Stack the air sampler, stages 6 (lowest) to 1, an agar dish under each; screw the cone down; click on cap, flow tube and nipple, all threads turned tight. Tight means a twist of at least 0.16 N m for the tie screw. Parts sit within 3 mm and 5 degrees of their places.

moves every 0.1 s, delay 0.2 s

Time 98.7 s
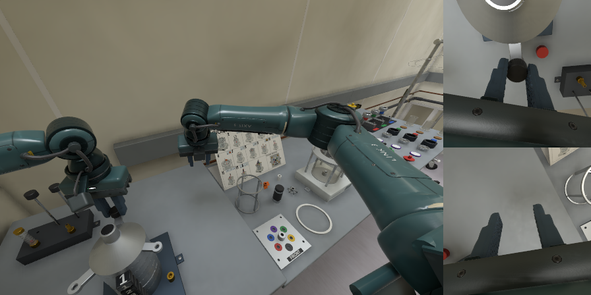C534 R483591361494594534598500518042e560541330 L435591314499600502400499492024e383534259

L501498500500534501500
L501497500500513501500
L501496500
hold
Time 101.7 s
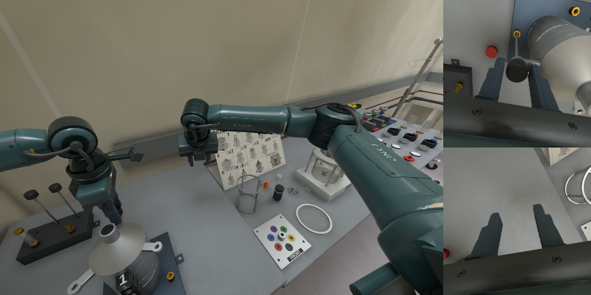C534 R483591361494594534598500518042e560541330 L435591314499600501553502415032e384531260

L500500500500441500500
L500500500500440500500
L500500500500441500500
L500500500500441500500e502493500
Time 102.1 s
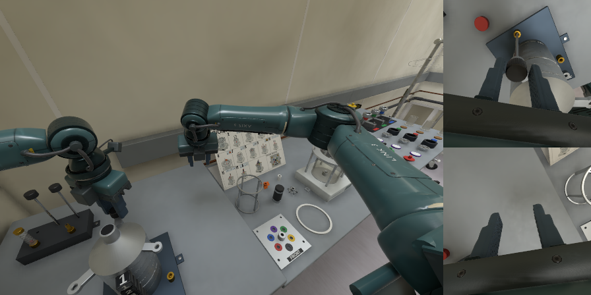C534 R483591361494594534598500518042e560541330 L435591314499600501599501487032e384529259

L500500500500441500500
L500500500500441501500
L500500500500441501500
L500500500501441500500
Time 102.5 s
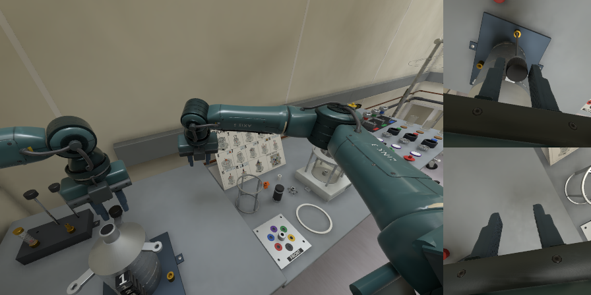C534 R483591360494594534598500518042e560541330 L435591314499600501573500568032e384527259

L500500500501441500500e501493499
L500500500500441500500
L500500500500445500487
L500500500500467500500
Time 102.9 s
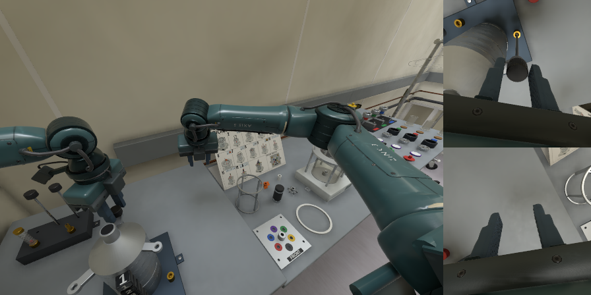C534 R483591361494594534598500518042e560541330 L435591314499600502494498600032e385525259

L500500499500494500500
L500500499500525500500
L500500499499548500500
L500500500499558500492e499503500
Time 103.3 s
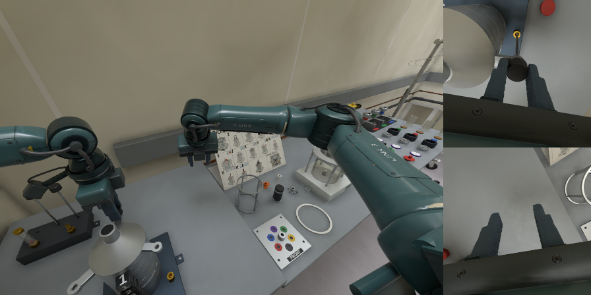C534 R483591360494594534598500518042e560541330 L435591314499600502462498592025e385524259

L500500500500559500500
L500500500499559500500
L500500500499559500500
L500500500499559500500e499503500
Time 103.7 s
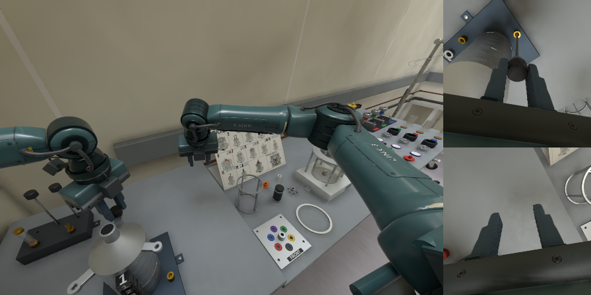C534 R483591361494594534598500518042e560541330 L435591314499600502543499590024e385526259

L500500500499559500500
L500500500499560500500
L500500500499560500500
L501500500499559500500e500502501
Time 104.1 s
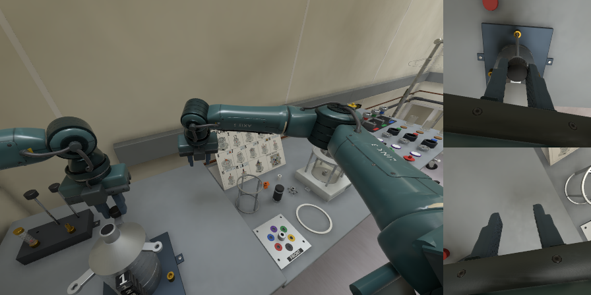C534 R483591361494594534598500518042e560541330 L435591314499600502597501524024e384528259

L501500500500559500500
L501500500500559500500
L501500500499559500500
L501500500499559500500
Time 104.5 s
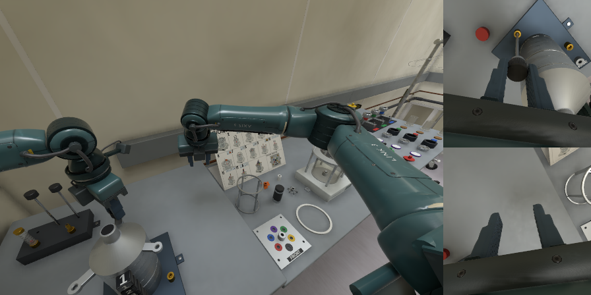C534 R483591361494594534598500518042e560541330 L435591314499600502580502441024e384530259

L501500500500560500500e500501500
L501500500500560500500
L501500500499560500500
L501500500499559500500
